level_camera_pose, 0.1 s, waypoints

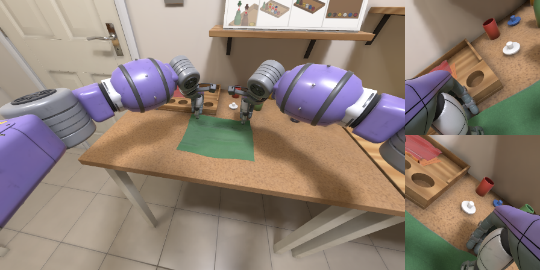R 164 333 470, 0 100 0, 18 0 98, 21, tips 15 29 125, 21 65 126, 4 64 125, -12 65 121. L -17 332 503, 0 100 0, -17 0 -98, 20, tips 15 -29 124, 21 -64 125, 4 -63 125, -12 -65 122. Base. Head 8 42. Camera 361, 0 67 74, 100 0 0
R541583368500600500518500598021t500500500i500500500m500500500r500500500 L496583376500600500483500402020t500500500i500500500m500500500r500500500 B500500500 E500500

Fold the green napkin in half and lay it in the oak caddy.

R541583368500600500518500598024t500498500i500502500m500502500r500502500 L496582377500600500483500402025t500502500i500497500m500494501r500498500 E499503
